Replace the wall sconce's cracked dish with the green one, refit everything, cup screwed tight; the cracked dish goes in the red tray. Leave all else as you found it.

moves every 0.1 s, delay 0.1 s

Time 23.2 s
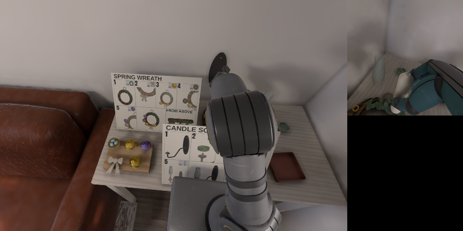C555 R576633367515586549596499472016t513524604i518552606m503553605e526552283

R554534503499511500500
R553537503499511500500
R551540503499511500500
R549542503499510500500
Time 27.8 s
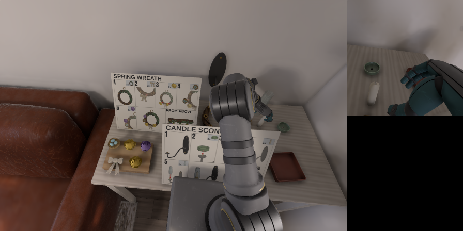C555 R601654362528592527572499430042t512512604i518567605m504567605e534570309

R443467505493508508500
R443470505493508509500
R441473506493508510500
R441476506493509510500
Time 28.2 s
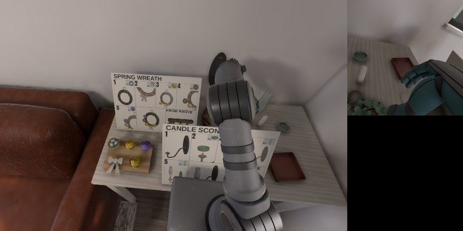C555 R580642363520597516565499424043t512512604i518567605m504568605e531566305

R443481507492510511500
R449488506492510512500
R465497505493509512500
R480502503495507510500
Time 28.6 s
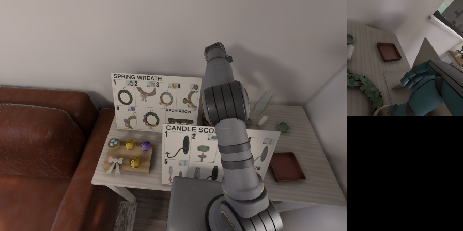C555 R559634365509599506555500417043t512512604i518567605m504568605e530569307

R493504501497505506500
hold
hold
hold
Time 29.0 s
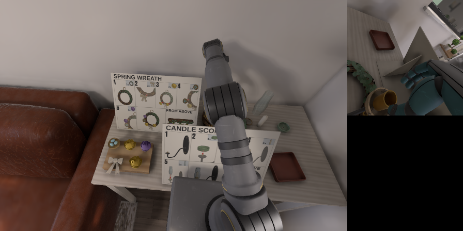C555 R553635365500600501549500413043t512512604i518567605m504568605e531573310

R501511500
R501521500499500501500
R501527500
R501523500
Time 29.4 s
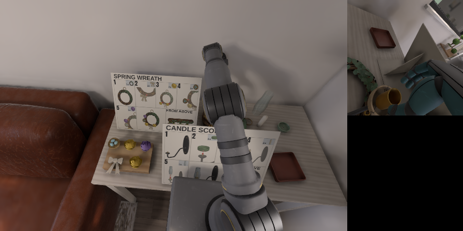C555 R553641365500600500549500413043t512512604i518567605m504568605e531575311

R501515500
hold
hold
Rt501503500i500497500m500497500
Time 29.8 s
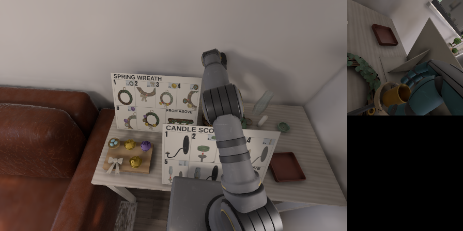C555 R554645365499600500549500413043t512512604i518567605m504568605e531576312

Rt501505500i500495500m500495500
Rt500505500m500495500
Rt500505500i500496500m500495500
Rt500504500i500496500m500495500
Rt500504500i500496500m500495500
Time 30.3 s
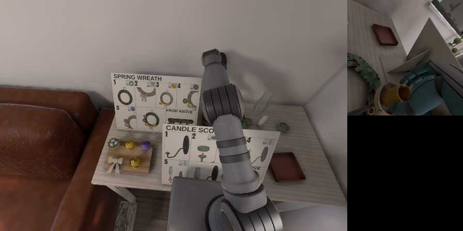C555 R554645365499600500549500413033t513517605i518562605m504562605e531576312

Rt500499500i500496500m500495500
Rt500499500i500496500m500495500
Ri500496500m500495500
Rt500502500i499500500m500499500
Rt501509499i500497499m500498499
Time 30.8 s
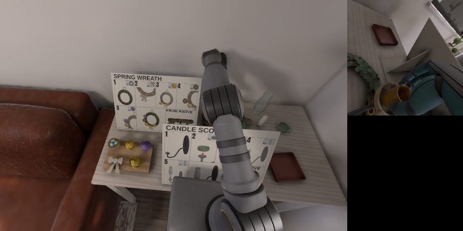C555 R554645365499600500549500413027t513517605i518557605m504556606e531576312

Rt501515497i500493498m500496498
Rt501517495i500490497m500494497
Rt501515496
Rt501514497m500493498
Rt500511498i499492499m500494499
Ri499492498
hold
R500500500500495500500t501512497m500495498
R500499501500475500500
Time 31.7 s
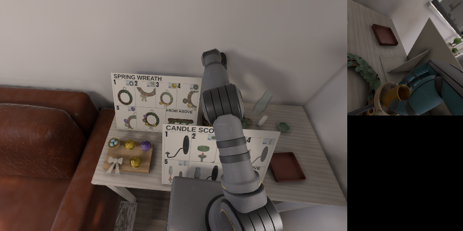C555 R554645365499600500549500413024t512519605i517556605m503555606e531576312

R500499501501451500500
R501499501501436500500t500513497i500492498
R501499501500430500500t500514497i500490498m501494498
R500499501500429500500t500516496i500490497
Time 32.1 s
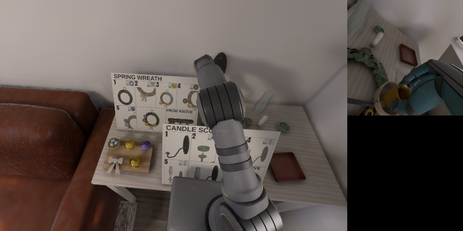C555 R554645366499600500590501456024t513519604i517556605m503555605e527568305

R500499501500429500500t501517496i500490497
R500499501501430500500
R499499501501431500500
R499499501501436500500
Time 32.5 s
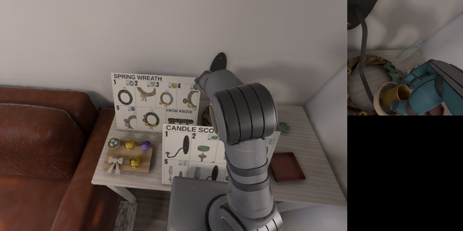C555 R554645366500600500584500554023t513519605i518555605m504555605e532552287

R499500500500442501500
R499500500500450501500
R500500500500461501500
R500500500501471500500
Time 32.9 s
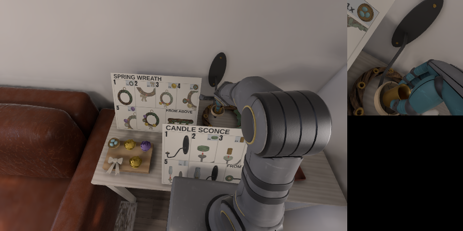C555 R553645366500600499538501592023t513520605i518556605m504555606e539548281

R500500500500476500500
R500500500500477500500
R500500500500477501500e537503498
R500501500500474501500
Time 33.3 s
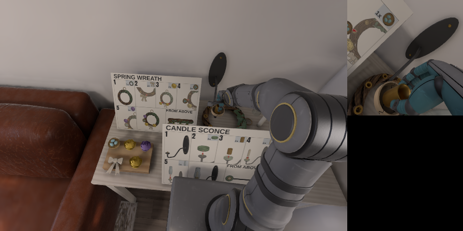C555 R553645366500600499508500600023t513520605i518556605m504555606e550548280

R500501500500470501500e549511498
R500500500500465501500
R499499500500463501500
R499499500500455501500e556531503
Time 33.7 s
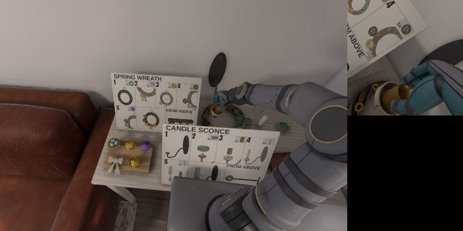C555 R553645366500600499469501595023t513520605i518556605m504555606e566551279

R499499500500444501500
R500499500501434501500
R500500500501431501500
R500500499501430500500
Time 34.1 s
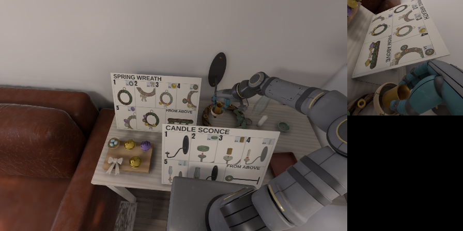C555 R552645366500600500414500551023t513519605i518556605m504555606e586565282

R500500499500430500500t499517495
R501500499500429499500
R501500499500430499500
R500500500499445499500
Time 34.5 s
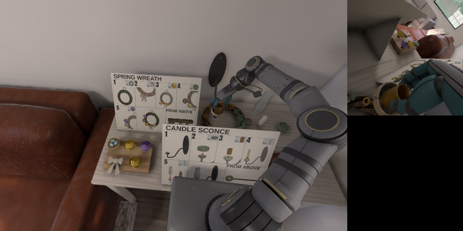C555 R553645365499600501411499455023t513520604i518556605m504555606e585585303

R500500500499469499500
hold
hold
hold
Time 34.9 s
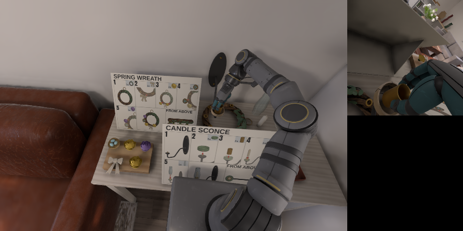C555 R553645365498600500426499433023t512520604i518556605m504555606e580588308

Rt500511497i500492498m500495498
Rt500503500i500498500m500499500
Rt500499500i500501500m500501500
Rt500499500i500502500m500502500
Rt500499500i500502500m500502500
Rt500498500i500502500m500503500
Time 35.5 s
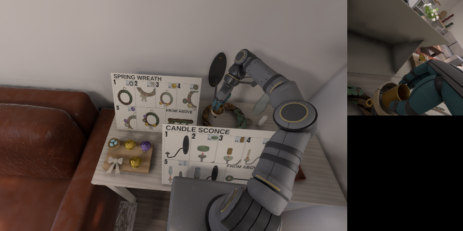C555 R553645365499600500426500433028t513517605i518558605m504557606e580588308

Rt500495500i500506500m500508500
Rt500496500i500505500
Rt500498500m500504500
hold
R500499500500506500500t500501500
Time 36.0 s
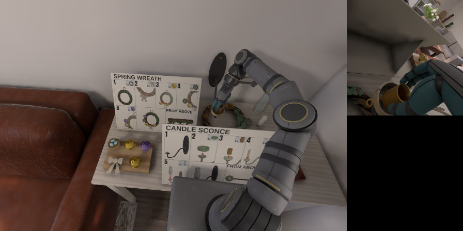C555 R553645365499600500426500433038t513514605i518564605m504564606e580588308

R500499500500527500500m500500499
R500499500500550500500
R500499500500565500500
R500499500500570500500
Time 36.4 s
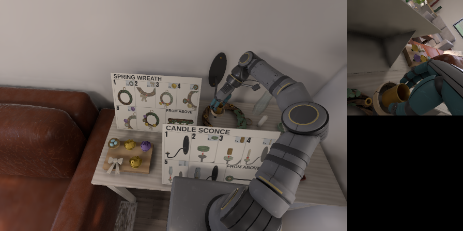C555 R553645365500600500410500457037t513514605i518564605m504564605e584585303

R500499501500571501500e510459449
R500500501500571501500
R500500501500571501500
R501500500500568500500
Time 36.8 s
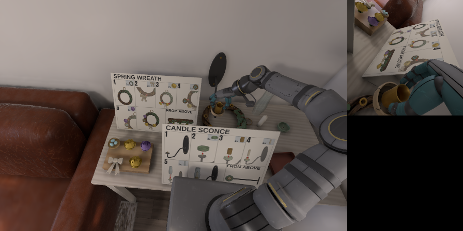C555 R552645366500600500410501543037t513515605i518564605m504564605e588569286

R501500500500558500500
R501500500501547500500
R502500501501540500500
R502500501501535499500
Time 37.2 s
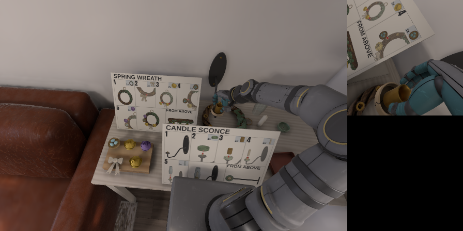C555 R552645366500600499464501593037t513515605i518564605m504564605e571553279

R501498501500530499500e451488502
R500497501501526500500
R501498500500523500500
R501499500500522500500
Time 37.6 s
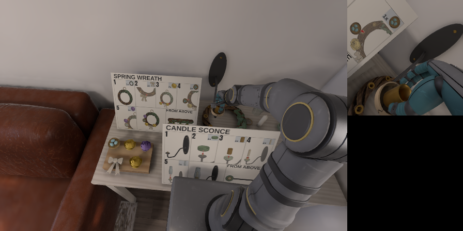C555 R553645366499600499504501600037t513515605i518564605m504564605e553548280

R501499501500522499500e470500502
R501499501500526499500
R502499501500537499500e472504506
R502499501500549499500
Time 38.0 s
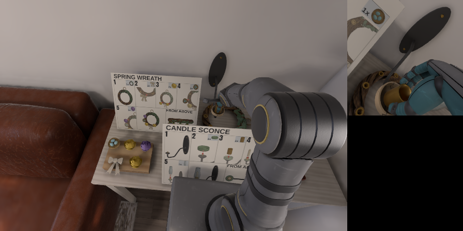C555 R553645366499600499533501595037t513515605i518564605m504564605e541548281

R503498502500560499500
R502499501500566499500
R501500500500569499500
R500501499499570499500
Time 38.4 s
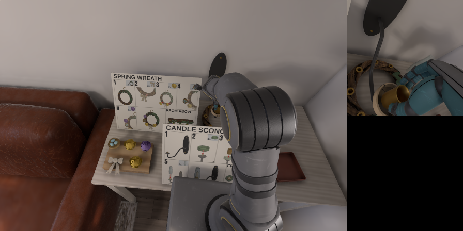C555 R554644366499600500586501551037t513515605i518564605m504564605e531552287

R500502498499571500500
R500502498499571501500
R500502498499571501500
R499502498499569502500t500502500i500498500m500499500
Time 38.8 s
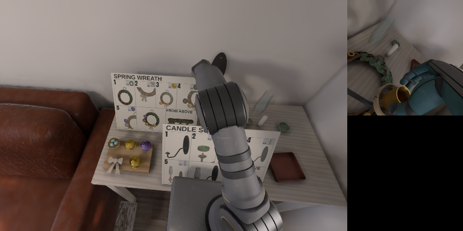C555 R554644366501600501594500465037t513515605i518564605m504564605e525564301

R499502498499552502500t500506500i500495500m500496500
R499502499499528502500i500495500
Rt500505500i500494500m500496500
Rt500500499i500494500m500496500
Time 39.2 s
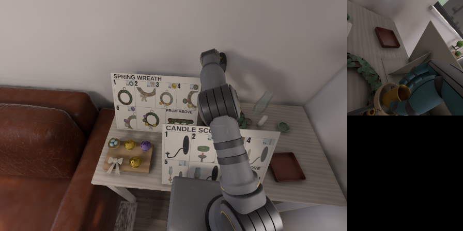C555 R553645365501600501551500414029t513519605i518560605m504561605e529576311

Rt500499500i500494500m500496501
Ri499500500m500496501
Rm500495500
Rt500502500i500496499m500499499
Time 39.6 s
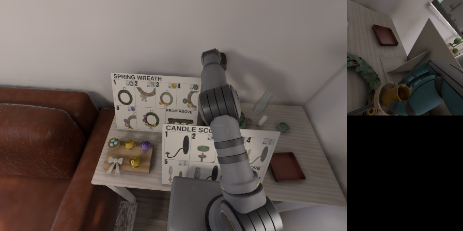C555 R553645365500600500550500413027t513518605i518557606m504557606e529577312

Rt500508498i500491498m500497498
Rt501514497i500488497m500495498
Rt501517496i499487496m500494498
R500499500500499500500
R501499501500482500500
R501499501500458500500i499487496
R501499501500439500500
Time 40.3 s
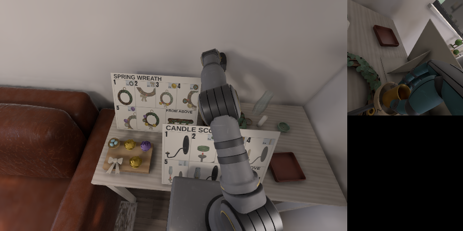C555 R553645365500600500555500416023t513520604i518556606m503556605e528576311

R500499501500431500500
R500499501500430500500
R500499501500429500500
R500499501500429500500
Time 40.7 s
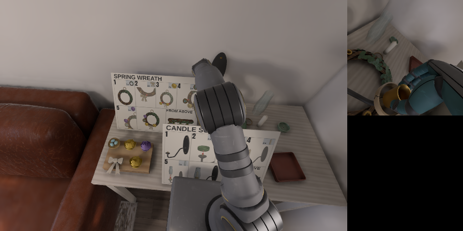C555 R554645366499600500598501482023t513520605i517555606m503556605e524562298

R500499500501430500500
R499500500501433500500
R499500499500437501500
R499500499500445501500
